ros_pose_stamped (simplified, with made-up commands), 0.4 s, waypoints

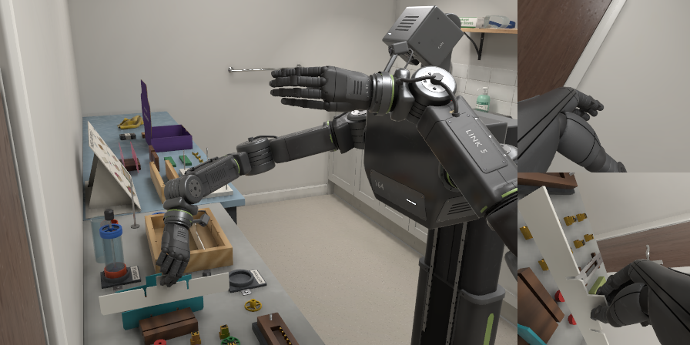R 652 -79 998, 50 3 -86, -5 100 1, 0, tips 13 33 105, 20 47 105, 5 45 106, -8 34 53, -18 33 48. L 464 146 1434, 52 -84 -15, -83 -46 -30, 81, tips 13 10 103, 18 -89 104, 3 -89 105, -11 -90 102, -24 -88 86. Base. Camera 794 810 1535, -35 -88 -32, -93 38 0
right_pose: {position: {x: 0.6516, y: -0.0790, z: 0.9981}, orientation: {x: -0.025, y: 0.965, z: 0.011, w: 0.260}}
right_gripper: {position: 0.0000}
right_thumb: {thumb_x: 0.0125, thumb_y: 0.0330, thumb_z: 0.1053}
right_index: {index_x: 0.0197, index_y: 0.0466, index_z: 0.1052}
right_middle: {middle_x: 0.0053, middle_y: 0.0447, middle_z: 0.1063}
right_ring: {ring_x: -0.0083, ring_y: 0.0344, ring_z: 0.0531}
right_little: {little_x: -0.0180, little_y: 0.0329, little_z: 0.0481}
left_pose: {position: {x: 0.4635, y: 0.1460, z: 1.4340}, orientation: {x: 0.597, y: -0.468, z: 0.611, w: 0.224}}
left_gripper: {position: 0.0806}
left_thumb: {thumb_x: 0.0126, thumb_y: 0.0103, thumb_z: 0.1033}
left_index: {index_x: 0.0178, index_y: -0.0890, index_z: 0.1043}
left_middle: {middle_x: 0.0033, middle_y: -0.0895, middle_z: 0.1053}
left_ring: {ring_x: -0.0106, ring_y: -0.0901, ring_z: 0.1021}
left_little: {little_x: -0.0237, little_y: -0.0879, little_z: 0.0857}
base: {forward: 0.0000, left: 0.0000, turn_left: 0.000}

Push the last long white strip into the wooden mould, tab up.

right_pose: {position: {x: 0.6514, y: -0.0789, z: 1.0029}, orientation: {x: -0.025, y: 0.966, z: 0.011, w: 0.259}}
right_thumb: {thumb_x: 0.0125, thumb_y: 0.0374, thumb_z: 0.1041}
right_index: {index_x: 0.0192, index_y: 0.0443, index_z: 0.1044}
right_middle: {middle_x: 0.0047, middle_y: 0.0421, middle_z: 0.1052}
right_ring: {ring_x: -0.0084, ring_y: 0.0340, ring_z: 0.0536}
right_little: {little_x: -0.0178, little_y: 0.0329, little_z: 0.0484}
base: {forward: 0.0000, left: -0.0002, turn_left: 0.000}
